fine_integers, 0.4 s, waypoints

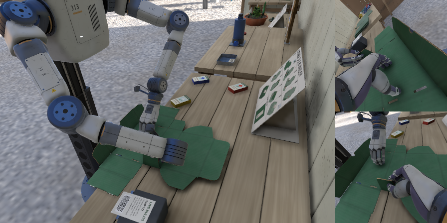R 451 -181 59, -66 -10 -74, 3 99 -16, 0, tips 18 47 120, 22 58 124, 5 58 124, -12 57 122, -28 57 109. L 336 -16 17, 0 -2 -100, 0 100 -2, 81, tips 14 2 124, 21 -94 125, 4 -95 125, -12 -95 122, -28 -95 107. Base. Camera 793 -682 688, -38 72 -58, 91 41 -7
45098,-18071,5935,-1114,-24122,1855,0,1759,4655,11971,2244,5822,12449,474,5802,12394,-1208,5731,12208,-2767,5722,10901,33633,-1592,1658,-16,31393,-246,8147,1427,180,12401,2110,-9410,12525,421,-9525,12523,-1245,-9479,12167,-2813,-9545,10688,0,0,0

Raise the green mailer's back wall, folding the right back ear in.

43053,-18180,7144,-1574,-27301,1969,0,1959,7155,10471,1990,3834,11530,475,5173,12064,-1240,5298,12011,-2759,5797,10901,33775,-650,-18,-229,31434,321,8291,1527,480,12401,2114,-9350,12527,126,-9130,12722,-1251,-9485,12166,-2810,-9539,10700,0,-16,0
